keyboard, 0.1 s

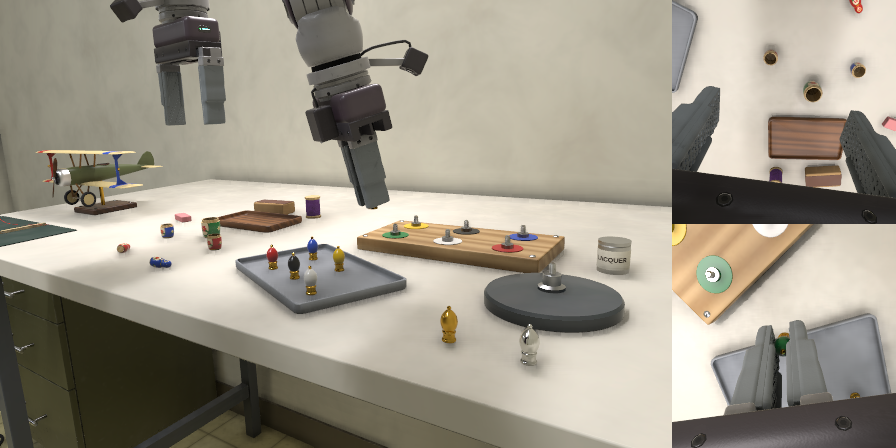R 38 98 608, 23 97 9, 37 0 -93, 11. L -197 -1 738, 0 100 0, -71 0 71, 94. Camera 188, -1 21 98, 100 4 0

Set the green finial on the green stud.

R> d3 w12 q4 x11
